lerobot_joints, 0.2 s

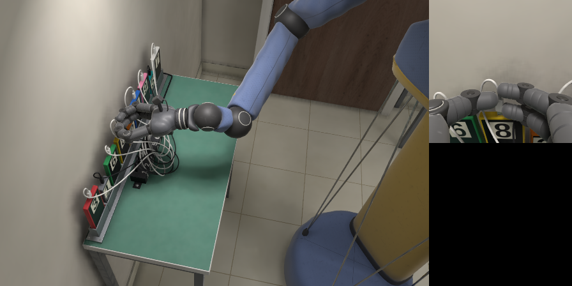R joints 9 39 -42 104 61 -43 123, 804 -455 994, 85 -47 -24, -51 -84 -18, 1, tips 0 -15 159, 15 5 160, -15 13 160. Torso joints 929. Base. Camera 896 324 1889, -28 -54 -79, -91 41 4
{"j1.pos": 8.7, "j2.pos": 39.4, "j3.pos": -41.8, "j4.pos": 104.4, "j5.pos": 61.0, "j6.pos": -43.1, "j7.pos": 122.7, "grip.pos": 1, "thumb_x.pos": 0.0, "thumb_y.pos": -14.7, "thumb_z.pos": 159.3, "index_x.pos": 15.2, "index_y.pos": 4.6, "index_z.pos": 159.9, "middle_x.pos": -15.2, "middle_y.pos": 12.7, "middle_z.pos": 160.1, "t1.pos": 928.6, "forward.pos": 0.0, "left.pos": 0.0, "turn_left.pos": 0.0}

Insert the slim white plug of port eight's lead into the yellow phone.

{"j1.pos": 8.8, "j2.pos": 39.2, "j3.pos": -41.8, "j4.pos": 103.9, "j5.pos": 60.7, "j6.pos": -42.9, "j7.pos": 123.0, "grip.pos": 0, "thumb_x.pos": 0.0, "thumb_y.pos": -7.8, "thumb_z.pos": 155.2, "index_x.pos": 15.2, "index_y.pos": 0.0, "index_z.pos": 157.3, "middle_x.pos": -15.2, "middle_y.pos": 7.8, "middle_z.pos": 157.2, "t1.pos": 928.6, "forward.pos": 0.0, "left.pos": 0.0, "turn_left.pos": 0.0}
